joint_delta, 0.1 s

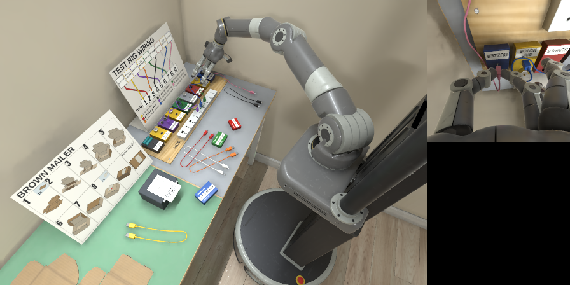R joints 35 76 32 44 -36 60 -133, 832 -260 871, 30 14 -94, -15 98 9, 5, tips 0 -15 175, 30 95 176, 0 13 178, -30 95 176. Torso joints 814. Base. Camera 64 595 1777, 37 -44 -82, -76 -65 0

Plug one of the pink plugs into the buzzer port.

R499507499496500496500495t500523489i500501500m500465480r500501500 B500500500
